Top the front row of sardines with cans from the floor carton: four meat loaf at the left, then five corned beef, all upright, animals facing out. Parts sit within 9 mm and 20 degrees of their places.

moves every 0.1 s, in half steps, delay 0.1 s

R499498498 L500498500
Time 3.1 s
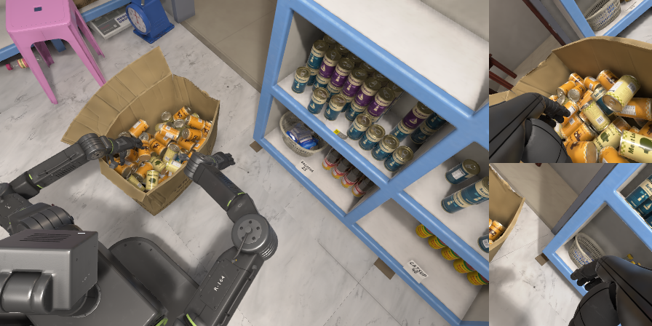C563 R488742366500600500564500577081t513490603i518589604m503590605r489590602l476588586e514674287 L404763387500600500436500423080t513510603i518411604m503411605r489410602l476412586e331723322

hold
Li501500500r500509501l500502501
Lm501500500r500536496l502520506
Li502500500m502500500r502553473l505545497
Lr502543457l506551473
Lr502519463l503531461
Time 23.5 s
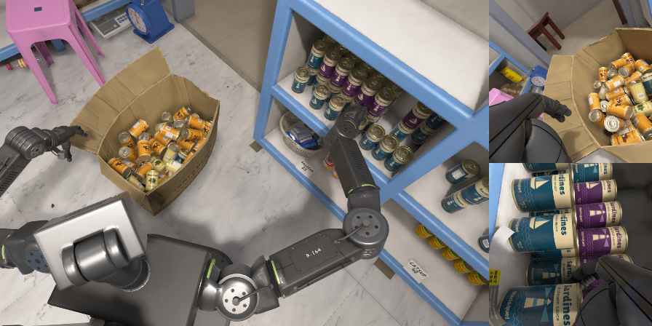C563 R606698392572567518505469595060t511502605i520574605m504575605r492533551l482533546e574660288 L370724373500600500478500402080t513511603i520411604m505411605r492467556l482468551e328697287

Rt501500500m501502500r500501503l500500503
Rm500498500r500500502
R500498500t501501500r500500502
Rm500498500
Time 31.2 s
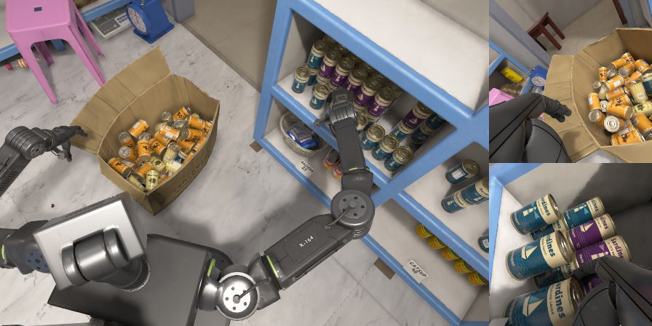C563 R591698407540586530495469595067t512500605i520579605m505580606r492534552l482533547e568659298 L370724373500600500478500402080t513511603i520411604m505411605r492467556l482468551e328697287

Ri500498500r500500502l500500501
R500500500l500500501
Rr500500502l501500502
hold
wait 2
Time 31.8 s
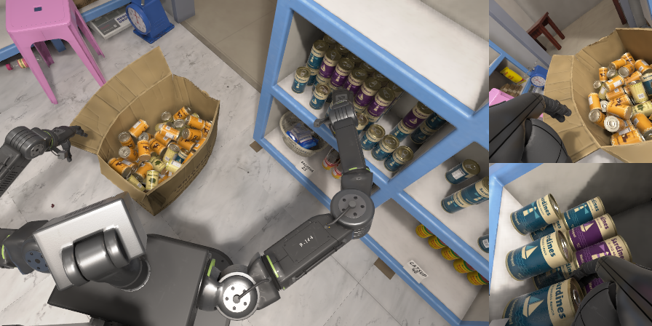C563 R591698408540586530495469595064t512501605i520577605m505578606r492533555l482533550e568659299 L370724373500600500478500402080t513511603i520411604m505411605r492467556l482468551e328697287

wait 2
R499496498
R499494498
R498484497
R494472494
R492458491
R488450489
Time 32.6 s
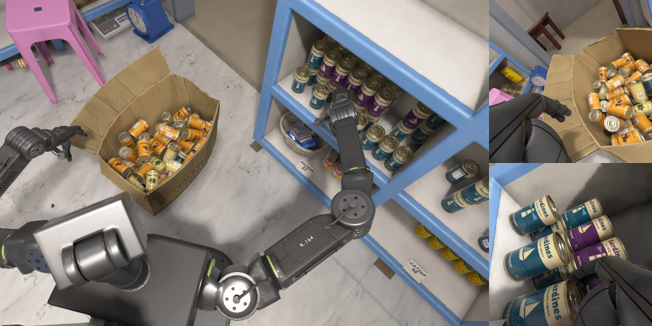C563 R591696407540586530495469595064t512501605i520577605m505578606r492533555l482533550e569658298 L370724373500600500478500402080t513511603i520411604m505411605r492467556l482468551e328697287

R477452479
R464458466
R440472443e520474447
R420484423
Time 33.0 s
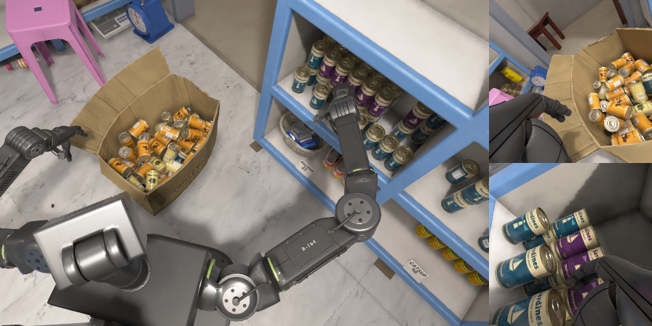C563 R586688403541586530495469595064t512501605i520577605m505578606r492533555l482533550e571654292 L370724373500600500478500402080t513511603i520411604m505411605r492467556l482468551e328697287

R392494398
R381500389
R408500412
R450500451
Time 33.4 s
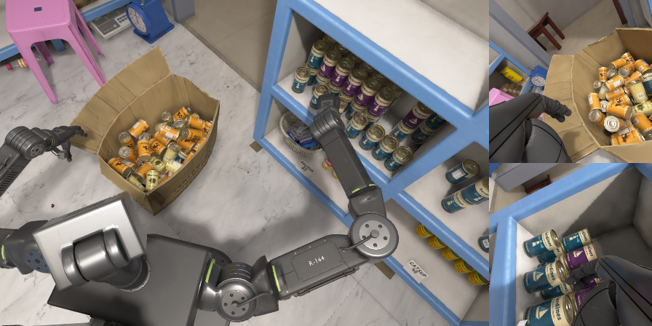C563 R569687387541586531495468595064t512501605i520577605m505578606r492533555l482533550e576654279 L370724373500600500478500402080t513511603i520411604m505411605r492467556l482468551e328697287

hold
hold
hold
hold
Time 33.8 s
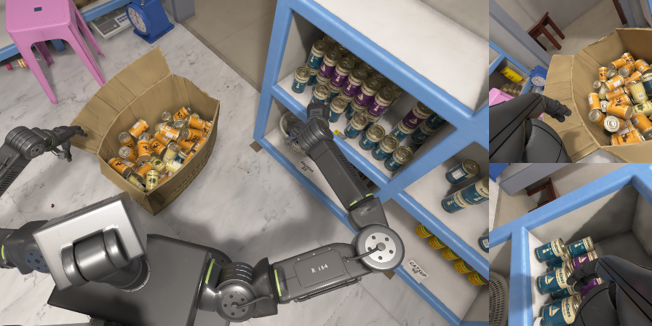C563 R565687384541586530495469595064t512501605i520577605m505578606r492533555l482533550e576654278 L370724373500600500478500402080t513511603i520411604m505411605r492467556l482468551e328697287

R478502526500492486500
R455504555502486470500
R429508586501480454500
R416508599503476446500
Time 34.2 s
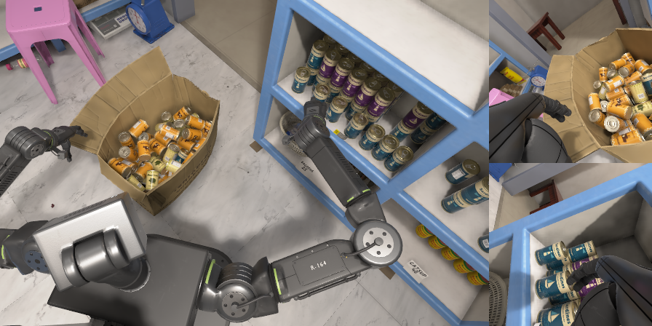C563 R561687389547582532488470595064t512501605i520577605m505578606r492533555l482533550e572652286 L370724373500600500478500402080t513511603i520411604m505411605r492467556l482468551e328697287

R408508609504474443500
R404508609505472442500e416484618
R408508602503474446500
R419506588505478452500
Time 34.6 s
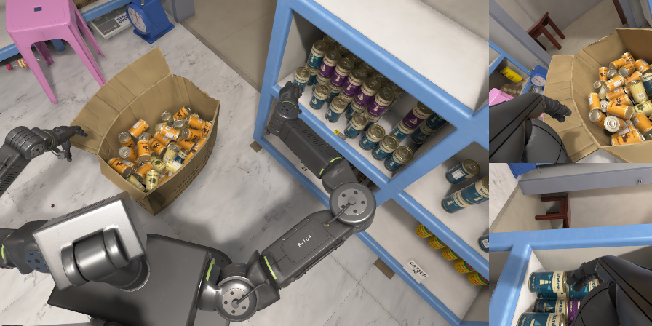C563 R547688408566563542465477591064t512501605i520577605m505578606r492533555l482533550e559648306 L370724373500600500478500402080t513511603i520411604m505411605r492467556l482468551e328697287

R447504558503484467500
R472502530
hold
hold
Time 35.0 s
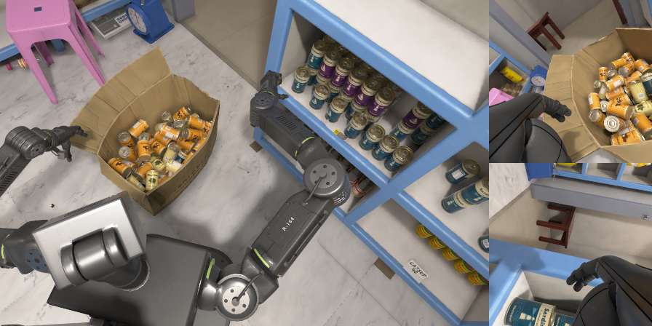C563 R538689418572550548454483587064t512501605i520577605m505578606r492533555l482533550e552649313 L370724373500600500478500402080t513511603i520411604m505411605r492467556l482468551e328697287

hold
hold
R536498529
R568498561
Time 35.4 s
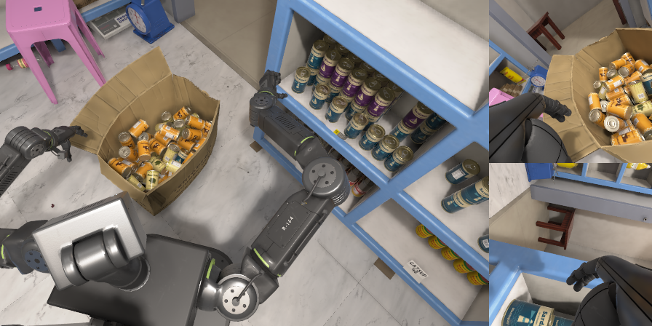C563 R539689419572550548453483587064t512501605i520577605m505578606r492533555l482533550e552649313 L370724373500600500478500402080t513511603i520411604m505411605r492467556l482468551e328697287

R593498583
R596498586
R588500579
R578502569
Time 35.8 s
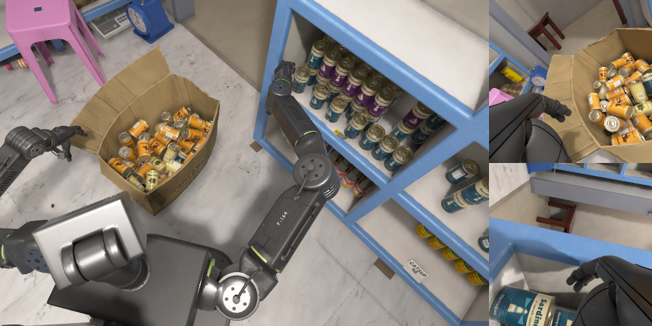C563 R554689433572550548454484587064t512501605i520577605m505578606r492533555l482533550e547654320 L370724373500600500478500402080t513511603i520411604m505411605r492467556l482468551e328697287

R555508548
R536516529
R516526514
R508534505
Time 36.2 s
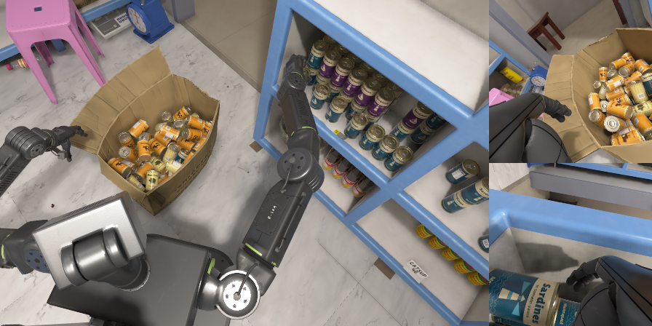C563 R562692440572550548453483587064t512501605i520577605m505578606r492533555l482533550e541660325 L370724373500600500478500402080t513511603i520411604m505411605r492467556l482468551e328697287

R503538501
R500536500t500502500i500498500m500498500
R499534498t500504500i500496500m500496500
R499528498i500496500m500495500
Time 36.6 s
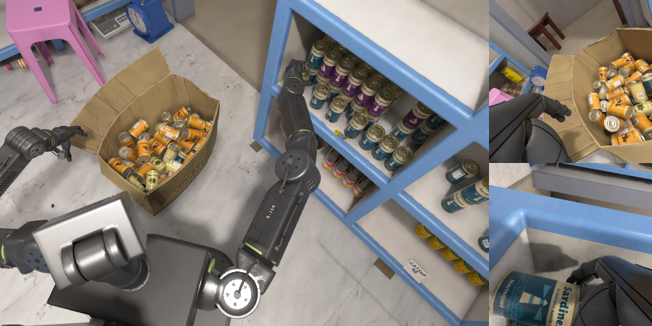C563 R562698440572550548453483587060t512502605i520575605m505576606r492533555l482533550e541664326 L370724373500600500478500402080t513511603i520411604m505411605r492467556l482468551e328697287

R501518497t500504500i500496500m500495500
Rt500504500i500495500m500495500
Rt500504500i500495500m500495500
Rt500504500i500495500m500500499
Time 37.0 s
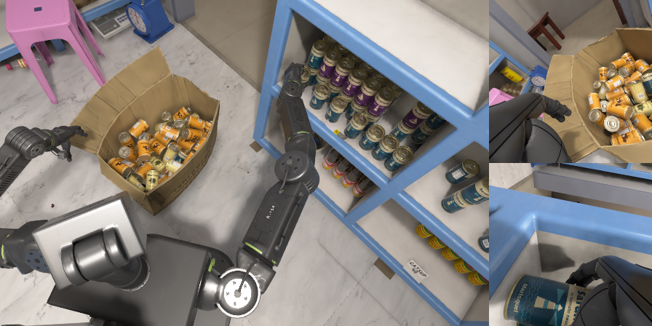C563 R562701440572550548453483587051t512506605i520570605m505571606r492533555l482533550e541666326 L370724373500600500478500402080t513511603i520411604m505411605r492467556l482468551e328697287

Rt501500500i500500499m500499499
Rt501513499i500494499m500493498r500500499l500500499
Rt502526496i499488499m500486497r500500498l500500498
Rt503535492i499483498m500482496r500500497
Rl500500498
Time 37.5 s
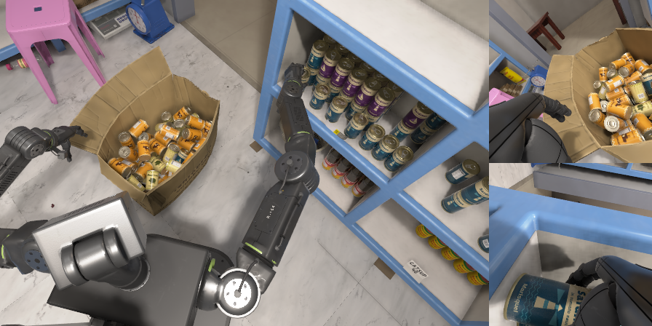C563 R562701440572550548453483587048t512508605i520568605m505569605r492533553l482533549e541666326 L370724373500600500478500402080t513511603i520411604m505411605r492467556l482468551e328697287

R502500496t503536491i498482497m499481496r500500498l500500498
R504500488r500500498
R508500478m499481495r500500498l501500498
R508498478
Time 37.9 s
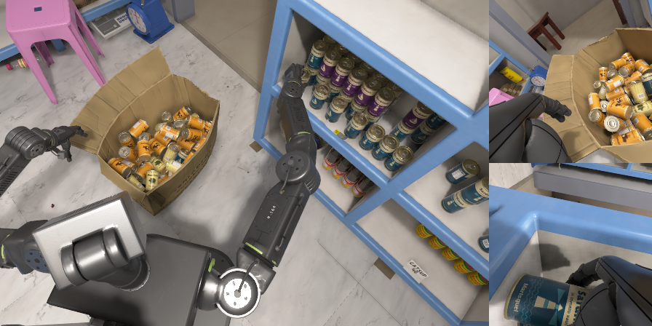C563 R562701439572549548453483587047t512509605i520568605m505569605r492533551l482533546e543665325 L370724373500600500478500402080t513511603i520411604m505411605r492467556l482468551e328697287

Rt503527494i499486498m500486496r500500498l500500499
Rt501510499i500495499m500495499r499500500l500500501
Rt500499500i500501500m500501500r500500501
Ri500502500l500500501
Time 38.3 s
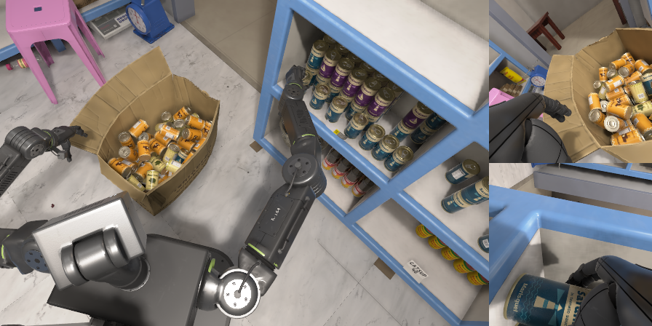C563 R563701437572550548453483587050t512507604i520569605m505570605r492533550l482533546e545664323 L370724373500600500478500402080t513511603i520411604m505411605r492467556l482468551e328697287

Rt500499500i500502500m500502500
Rt500499500i500502500m500502500
Rt500495500i500505500m500505500r500500501l500500501
Rt500494500i500507500m500507500r500500502
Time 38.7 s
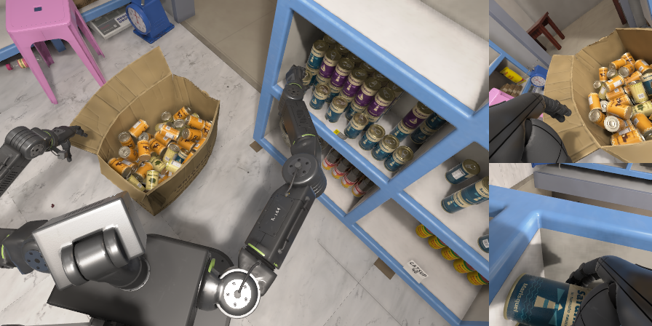C563 R563701437572550548453483587056t512505605i520572605m505573605r492533551l482533547e545664323 L370724373500600500478500402080t513511603i520411604m505411605r492467556l482468551e328697287

Rt500496500i500505500m500505500l500500501
Rm500501500r500500502l500500501
Rl500500501
Rt501501500r499500502l500500501
Rr499501502l500500502
Rr500500501
Rr500500501
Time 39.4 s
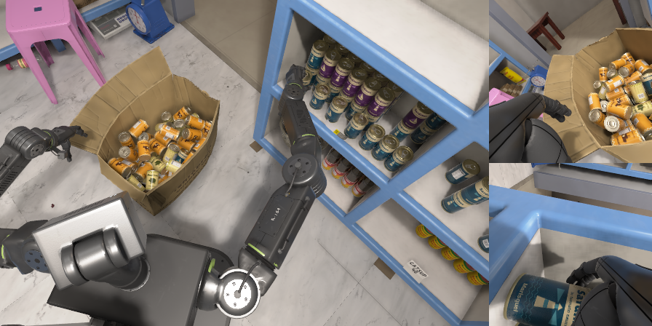C563 R563701437572550548453483587063t513502605i520577605m505577606r492533555l482533550e545664323 L370724373500600500478500402080t513511603i520411604m505411605r492467556l482468551e328697287

hold
R502496499
R502484499
R499470498
R499456498
R498448497
